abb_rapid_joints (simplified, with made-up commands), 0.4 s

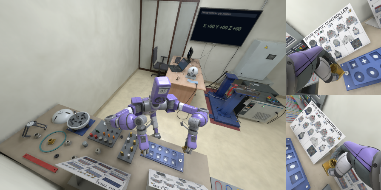R joints 144 53 -69 110 80 -98 54, 530 -200 243, 0 0 -100, 100 -1 0, 28, tips 15 25 124, 24 68 125, 6 68 125, -10 42 56. L joints 138 49 -75 108 81 -82 40, 556 135 186, 0 0 -100, -94 34 0, 28, tips 14 -25 124, 24 -68 125, 6 -68 125, -10 -43 56. Torso joints 255. Base. Camera 835 -315 1000, -75 19 -63, 19 98 6
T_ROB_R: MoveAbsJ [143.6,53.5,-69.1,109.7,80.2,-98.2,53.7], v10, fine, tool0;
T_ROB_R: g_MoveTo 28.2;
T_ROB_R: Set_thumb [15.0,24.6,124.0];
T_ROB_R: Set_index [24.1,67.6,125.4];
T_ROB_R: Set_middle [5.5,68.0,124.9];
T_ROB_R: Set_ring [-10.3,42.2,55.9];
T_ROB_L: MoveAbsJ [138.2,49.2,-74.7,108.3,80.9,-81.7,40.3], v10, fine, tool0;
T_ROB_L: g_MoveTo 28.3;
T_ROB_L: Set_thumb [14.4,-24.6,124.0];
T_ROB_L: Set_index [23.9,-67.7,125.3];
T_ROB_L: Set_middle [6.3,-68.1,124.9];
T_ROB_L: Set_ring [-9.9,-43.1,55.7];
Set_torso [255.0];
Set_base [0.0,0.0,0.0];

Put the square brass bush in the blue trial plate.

T_ROB_R: MoveAbsJ [143.2,53.7,-69.3,110.0,80.1,-97.8,53.8], v10, fine, tool0;
T_ROB_R: g_MoveTo 13.5;
T_ROB_R: Set_thumb [16.9,44.6,118.7];
T_ROB_R: Set_index [21.9,56.5,123.1];
T_ROB_R: Set_middle [5.4,58.8,121.7];
T_ROB_R: Set_ring [-10.3,42.3,55.8];
T_ROB_L: MoveAbsJ [131.3,42.9,-76.9,103.2,81.5,-71.0,25.8], v200, fine, tool0;
T_ROB_L: g_MoveTo 13.4;
T_ROB_L: Set_thumb [17.0,-45.7,117.9];
T_ROB_L: Set_index [22.2,-56.3,122.3];
T_ROB_L: Set_middle [5.9,-58.8,121.7];
T_ROB_L: Set_ring [-9.9,-43.2,55.7];
Set_torso [258.5];
Set_base [0.0,-0.3,0.0];
